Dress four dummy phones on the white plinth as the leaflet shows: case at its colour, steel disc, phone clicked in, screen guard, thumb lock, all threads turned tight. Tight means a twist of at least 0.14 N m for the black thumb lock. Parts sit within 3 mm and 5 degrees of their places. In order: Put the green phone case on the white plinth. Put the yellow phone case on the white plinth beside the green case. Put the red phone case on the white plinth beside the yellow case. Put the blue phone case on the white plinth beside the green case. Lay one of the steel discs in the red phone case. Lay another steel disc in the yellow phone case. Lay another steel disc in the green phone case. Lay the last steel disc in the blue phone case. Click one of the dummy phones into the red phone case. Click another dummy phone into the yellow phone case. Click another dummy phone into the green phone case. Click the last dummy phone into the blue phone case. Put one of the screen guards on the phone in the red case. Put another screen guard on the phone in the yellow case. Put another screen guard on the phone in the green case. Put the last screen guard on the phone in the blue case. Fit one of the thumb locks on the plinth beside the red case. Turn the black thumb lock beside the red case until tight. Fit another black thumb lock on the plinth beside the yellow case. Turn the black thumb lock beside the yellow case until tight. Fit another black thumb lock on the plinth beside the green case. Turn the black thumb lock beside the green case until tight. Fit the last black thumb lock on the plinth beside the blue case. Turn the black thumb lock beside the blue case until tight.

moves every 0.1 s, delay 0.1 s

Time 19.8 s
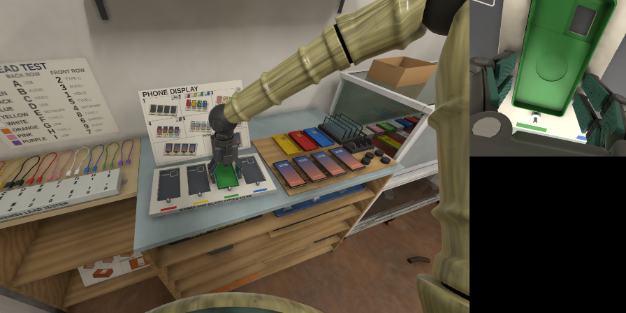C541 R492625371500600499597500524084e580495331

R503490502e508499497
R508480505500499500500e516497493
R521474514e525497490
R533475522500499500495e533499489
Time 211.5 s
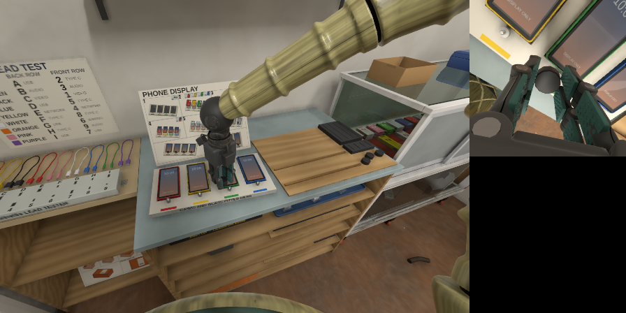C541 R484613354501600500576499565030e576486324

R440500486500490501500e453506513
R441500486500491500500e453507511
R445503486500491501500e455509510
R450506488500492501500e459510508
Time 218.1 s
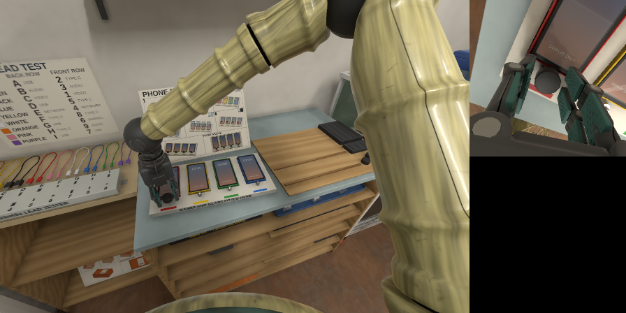C541 R445621344500600500577500563041e549502339

R500500500500446499500
R500500500500446499500e513528517
R499500500500445500500
R500501500500445500500e512527515
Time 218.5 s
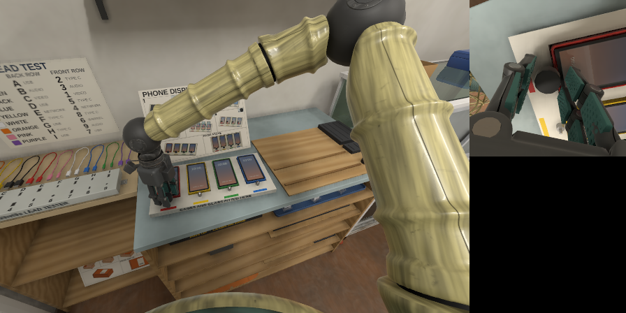C541 R445621344500600500506500600041e555513346

R500500500500446500500
R500501499500447500500e509525512
R500500500500448500500
R500500500500448500500e506522509
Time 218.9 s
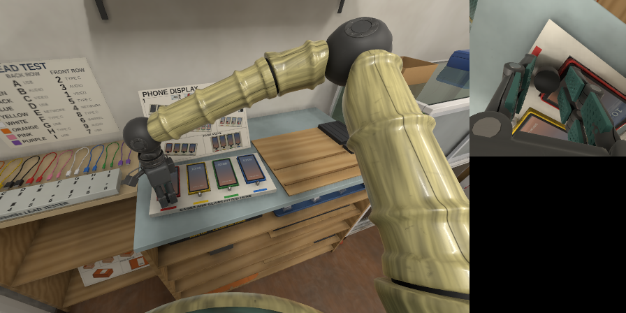C541 R445621344500600500432500573041e559523351

R500500500500448499500e505522509
R499501499500447500500
R499500500500448500500e504519507
R500500500500448500500
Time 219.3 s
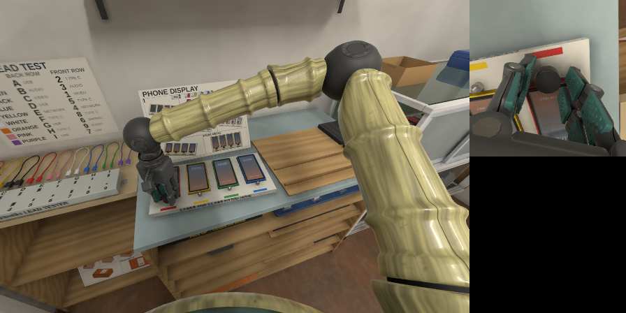C541 R445621344499600500400499504041e562532354

R500500500500448500500e504519506
R500500499500447500500
R500500500500448500500e502517505
R500500500500448499500e502517505
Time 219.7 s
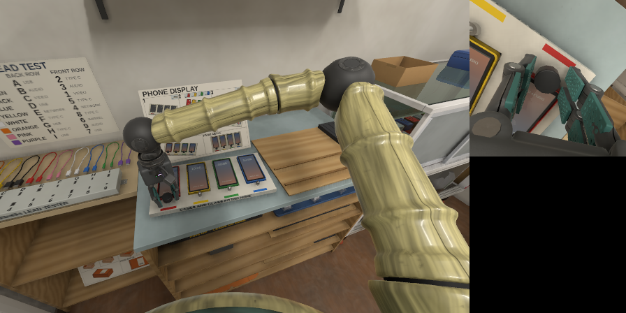C541 R445620344499600500426499432041e563539357

R500501500500449499500e503517505
R500500499500465500500
R500500499500486500500
hold
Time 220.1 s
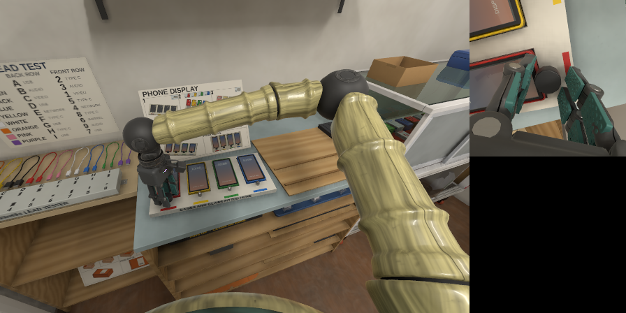C541 R445621344500600500477500403041e564544358

hold
R500500500500500500484
hold
hold
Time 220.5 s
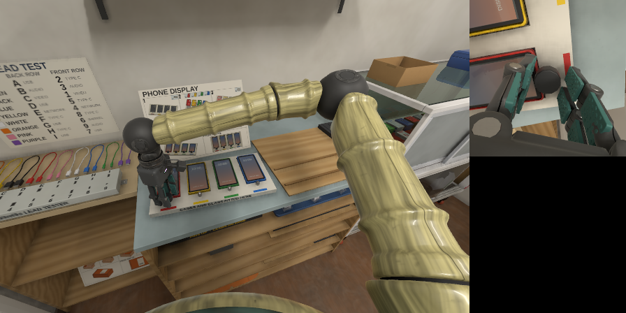C541 R445621344500600500478500402030e564544358

hold
hold
hold
R500500500500522500500e500495499
R500500500500544500500
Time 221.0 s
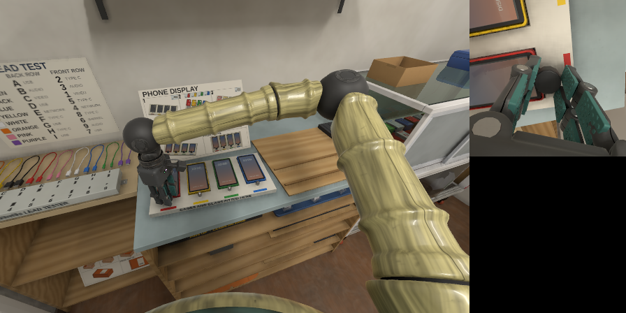C541 R445621344500600500466500406030e564543358

R500500500500552500500e498485496
R499500500500552500500
R500500500500552500500e497485495
R499500500500553500500e497485495
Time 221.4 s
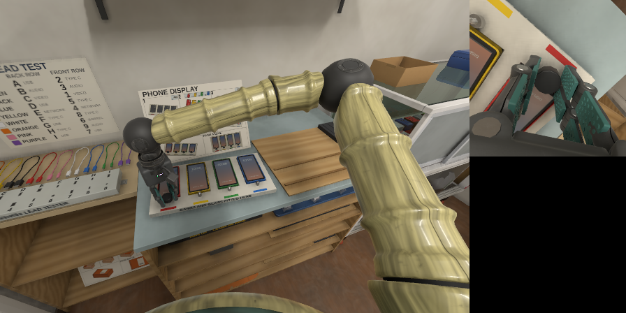C541 R445621344500600499410500457030e562536356

R499500500500553500500e496482494
R499500500501552500500e496481494
R499500500501552500500
R499500500500553500500e495480492
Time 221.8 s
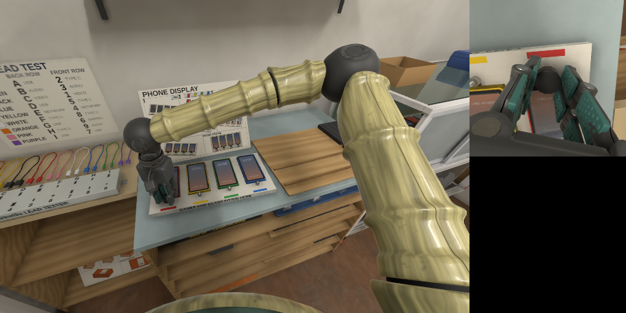C541 R445621344500600499406500533030e560528353

R499500500500553500500e494481492
R499499500501552500500e493480491
R499499500501552500500
R499499500500554500500e491476488
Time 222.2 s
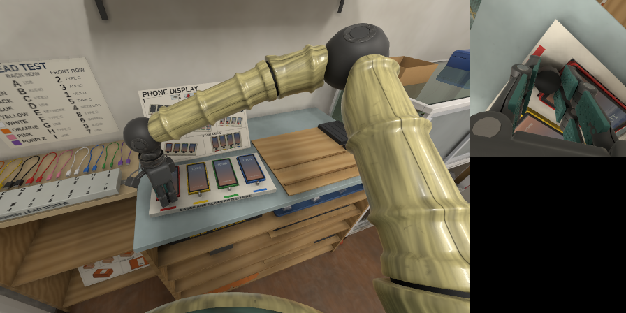C541 R445621344500600499457501590030e558519349

R499499500500555500500e490476488
R499499500501555500500e488474486
R499499500501555500500
R499499500500555500500e485472482
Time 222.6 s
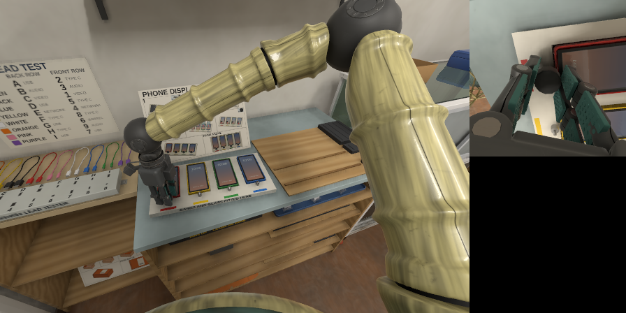C541 R445621344499600499537501593030e553508343

R499499500500555500500e484474482
R499499500500555500500
R499499500500555500500e480471477
R499499500500555499500e478473476
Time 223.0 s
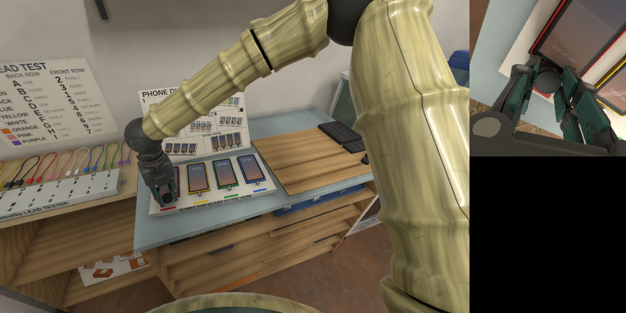C541 R445621344499600499593501536030e546496335

R499499500500555500500e476473474
R499499500501554500500e474472471
R499499499501555499500
R499499499500555499500e470475467
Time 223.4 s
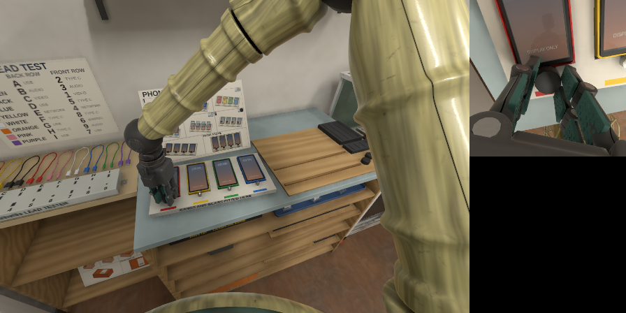C541 R445621344499600499590500456030e535485323

R499499499500554500500e470479468
R499499499500555499500e468480466
R499499499500545499500
R499498499501523499500
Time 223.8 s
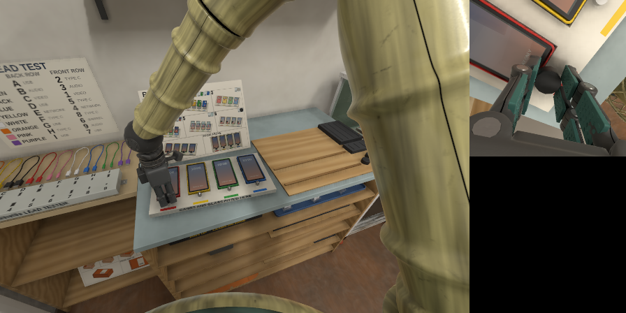C541 R445621344500600499534499406030e523477310

hold
R499498500500500500500
hold
R499498500500499500511
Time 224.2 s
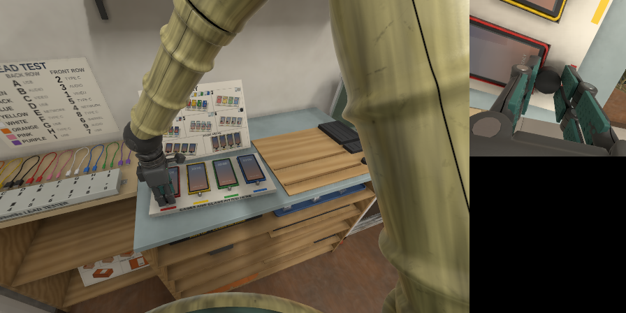C541 R445621344500600499529499404030e521476308

hold
R499499499
hold
R500500500500489500500e509504509
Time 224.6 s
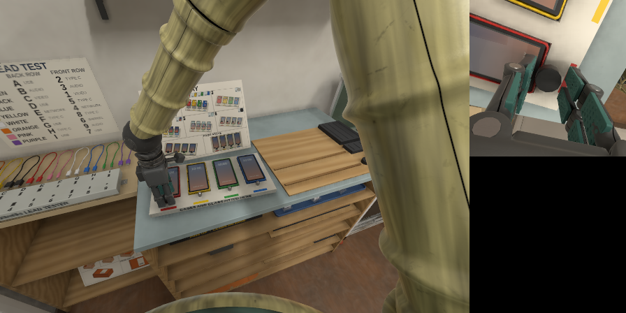C541 R445621344500600500529499404041e521476308

R500500500500468500500
R501500501500452500500e530517531
R501500500500446500500
R500500500500445500500e531524534
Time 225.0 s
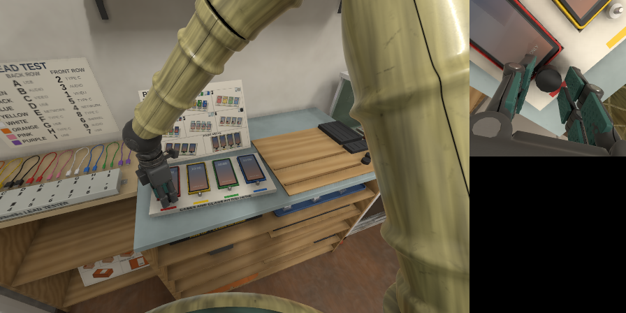C541 R445621344500600500579500439041e531482319

R500500500500445500500
R500501501499446500500e527527531
R500501500500445500500e525529529
R500501500500445500500
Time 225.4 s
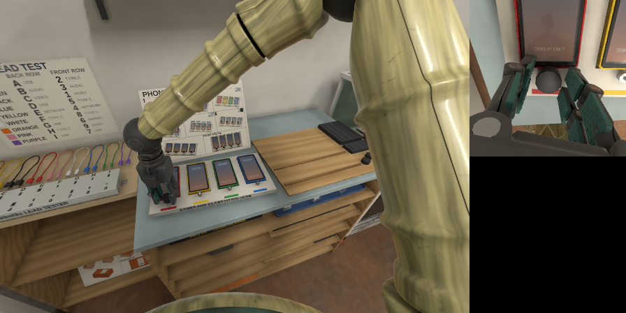C541 R445621344500600500598501517041e544494332

R500500499500446500500e520529524
R500500499500446500500
R500500500500445500500e517529520
R500500500500445500500e515529519
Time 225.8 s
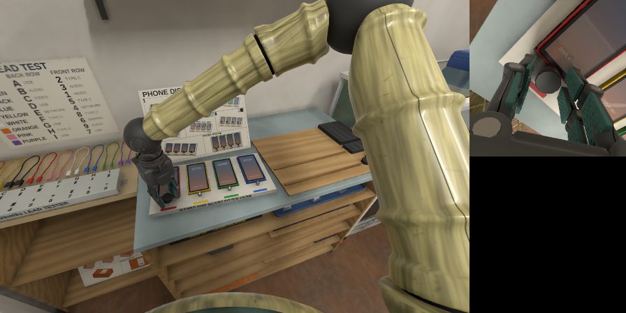C541 R445621344500600499554501584041e552506342

R500500500500446500500e513528517
R500500500500446500500e511526515
R500501500500445500500e509526513
R500500500500445500500e508524512
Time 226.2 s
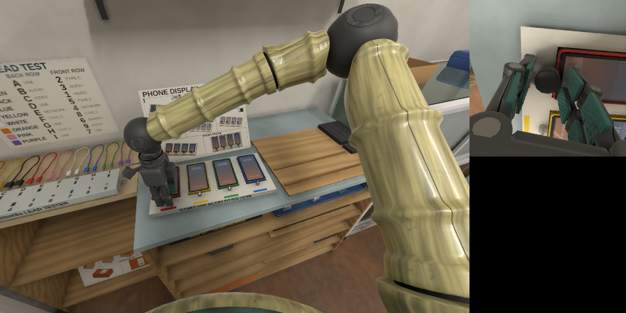C541 R445621344499600499476501597041e557518348

R500500499500447500500e507524511
R500500499500448500500
R500501500500448500500e505521508
R499500500500448500500e505523509
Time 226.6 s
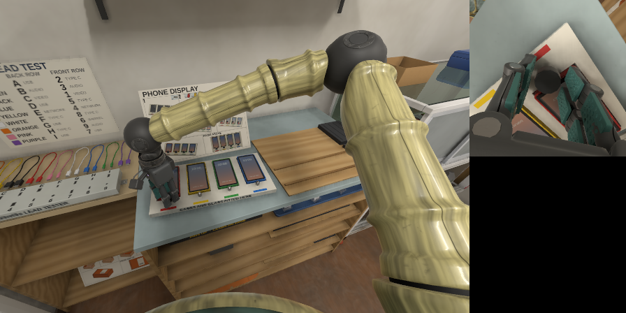C541 R445621344500600499414500551041e560527353

R500501500500448500500
R500500500500447500500e503517506
R500500499500447500500e503519506
R500500499500448500500e503519506
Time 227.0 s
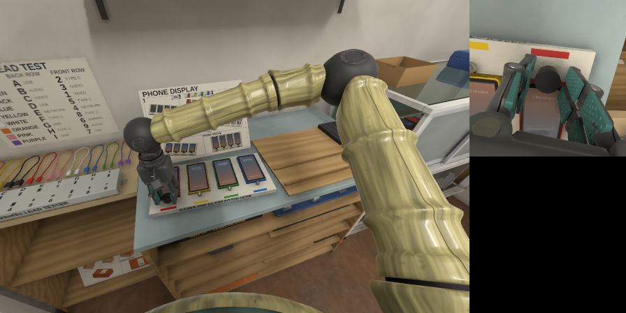C541 R445621344500600499403500475041e562535356

R500500500500449500500e503516505
R500500500500448500500e503517505
R500500500500447500500
R500500500500449500500e502515504
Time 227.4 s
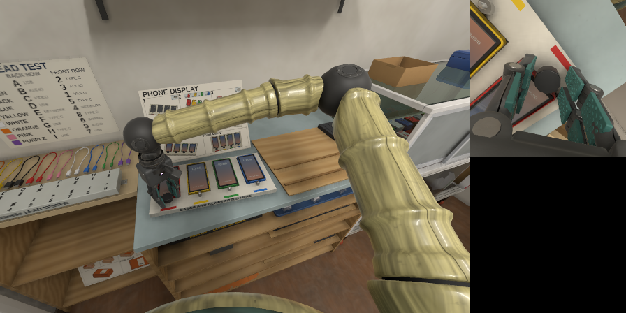C541 R445621344500600499449499414041e564542358

R499500500500466500500
R499501500500486500500
hold
R500499499
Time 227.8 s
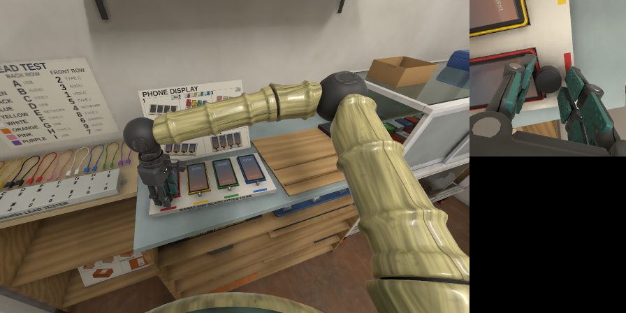C541 R445621344500600499478499403041e564545358

R500499499500500500484
R500500500
hold
hold
